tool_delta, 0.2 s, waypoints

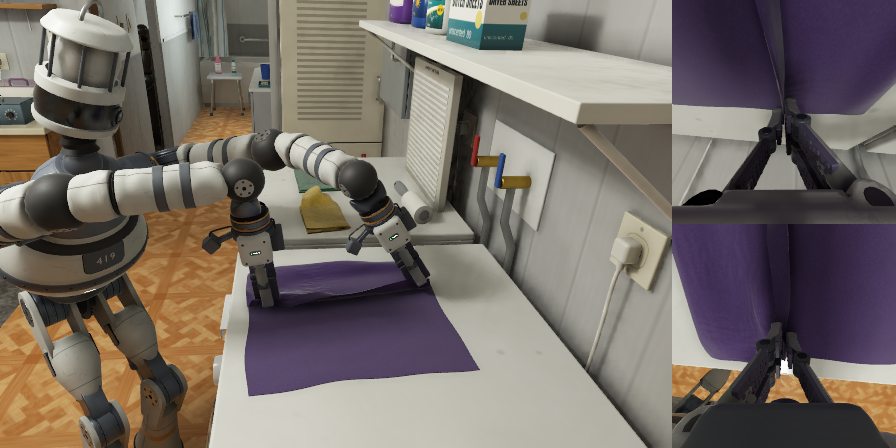R -111 495 709, 11 99 9, 16 7 -98, 5. L 170 488 776, 54 84 0, -14 9 99, 2. Camera 1375, 1 44 90, 100 -3 0

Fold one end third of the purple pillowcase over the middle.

R500502503499499500495 L501497503501499500498
